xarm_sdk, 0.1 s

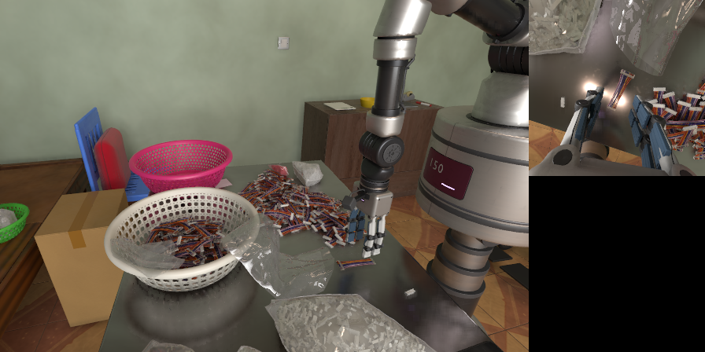R 377 34 829, 0 0 -100, 18 -98 0, 54. Camera 750 591 1311, -18 -88 -43, -98 19 1
arm.set_servo_cartesian([376.8, 34.1, 829.2, -180.0, -0.1, 10.3])
arm.set_gripper_position(382)

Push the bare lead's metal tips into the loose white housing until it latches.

arm.set_servo_cartesian([381.3, 26.0, 826.2, -180.0, -0.1, 1.3])
